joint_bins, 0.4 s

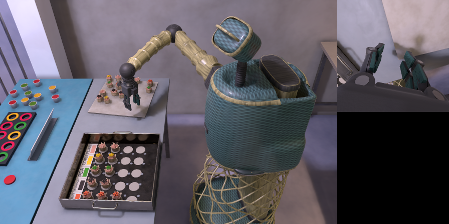R joints 114 76 71 129 96 89 -74, 545 -361 114, 1 1 -100, -81 -58 -2, 54. Torso joints 546. Base. Camera 530 1080 1261, -10 -75 -65, -98 18 -5

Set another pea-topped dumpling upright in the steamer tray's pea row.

138 170 126 132 123 146 145 122 128 128 128 128
